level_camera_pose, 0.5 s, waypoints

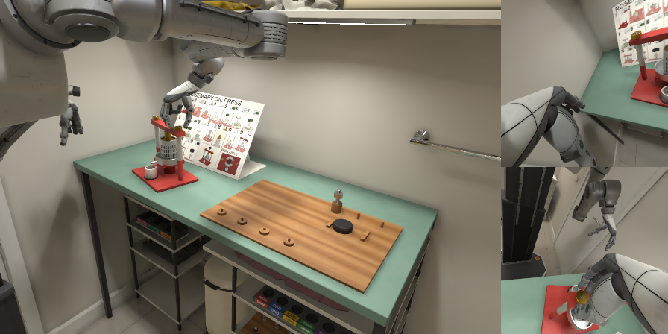R -232 302 1076, 0 100 0, -99 0 -15, 28, tips 15 28 134, 26 73 136, 6 73 135, -11 43 71. L -570 338 1029, 0 100 0, 17 0 -99, 104, tips 9 10 133, 25 -112 135, 6 -113 135, -11 -113 131. Base. Camera 1370, 1 38 92, 100 -3 0
R442576519500600500401500485028t500500500i500500500m500500500r500500500 L358584507500600500517500401104t500500500i500500500m500500500r500500500 B500500500

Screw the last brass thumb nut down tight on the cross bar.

R442576519500600500402500520018t501508499i499491499m500492498
